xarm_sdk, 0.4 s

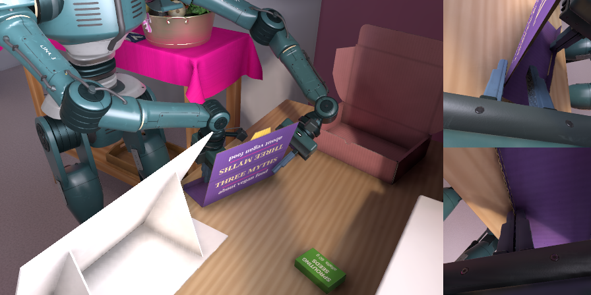R 347 92 14, -18 3 -98, 97 -15 -18, 0. L 463 218 54, -21 -79 -57, -92 -4 39, 28. Base. Camera 1010 -497 674, -61 59 -54, 69 72 0
right.set_servo_cartesian([346.6, 91.5, 14.2, -169.5, -0.1, 81.4])
right.set_gripper_position(4)
left.set_servo_cartesian([462.8, 217.9, 53.7, 145.5, -46.0, -61.1])
left.set_gripper_position(218)
base.move(0.0, 0.0, 0.0)

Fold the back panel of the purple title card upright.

right.set_servo_cartesian([347.2, 90.6, 11.8, -164.2, -0.4, 80.7])
right.set_gripper_position(0)
left.set_servo_cartesian([466.7, 221.9, 51.2, 157.2, -54.4, -79.1])
left.set_gripper_position(104)
base.move(0.0, -0.1, 0.0)
